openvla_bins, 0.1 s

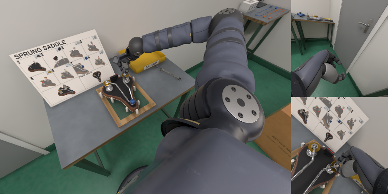R -119 -144 708, -1 59 80, -71 -57 42, 0, tips 11 35 124, 20 57 126, 6 45 75, -10 40 67, -21 39 59. L -566 282 391, -32 -14 94, 90 -35 26, 19, tips 15 -23 125, 15 -70 125, 7 -44 74, -10 -41 66, -21 -39 60. Base. Head -50 53. Camera 1412, 0 -59 -80

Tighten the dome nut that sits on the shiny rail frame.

128 128 128 128 128 128 0 128 128 128 128 128 128 128 128 128 128 128 128 128 128 128 128 128 128 128 128 128 52 128 128 128 128 128 128 128 128 128 128 128 128 128 128 128 128 128 128 128 128
